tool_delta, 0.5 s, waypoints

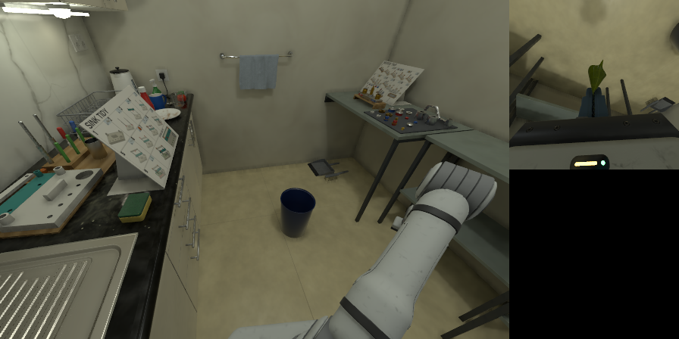R 656 758 504, 31 92 24, -73 7 68, 2. Base. Camera 1365, 0 61 80, 100 0 0

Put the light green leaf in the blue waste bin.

R500502499500500499499 B521500533
